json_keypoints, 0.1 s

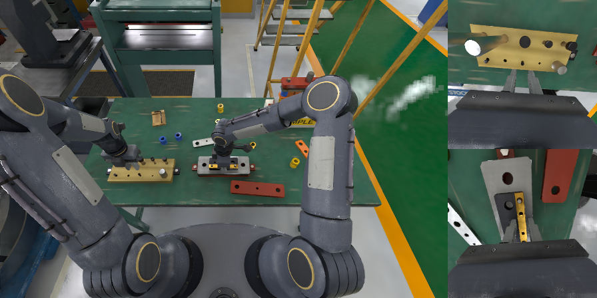R 431 1 60, 0 0 -100, -100 0 0, 25. L 399 362 107, 0 0 -100, 0 -100 0, 24. Base. Head 0 56. Camera 44 1 764, 56 0 -83, 0 -100 0
{"right": {"points": [431.1, 1.1, 179.8, 453.3, 1.2, 59.8, 408.7, 1.2, 59.8]}, "left": {"points": [399.7, 361.8, 226.8, 399.2, 339.8, 106.8, 399.4, 383.8, 106.8]}, "base": [0.0, 0.0, 0.000], "head": [0.000, 0.979]}

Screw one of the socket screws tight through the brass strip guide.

{"right": {"points": [429.2, -6.9, 195.1, 451.3, -8.1, 75.1, 406.6, -7.7, 75.2]}, "left": {"points": [400.6, 361.5, 205.9, 400.2, 339.6, 85.9, 400.3, 383.6, 85.9]}, "base": [0.1, 0.0, 0.000]}
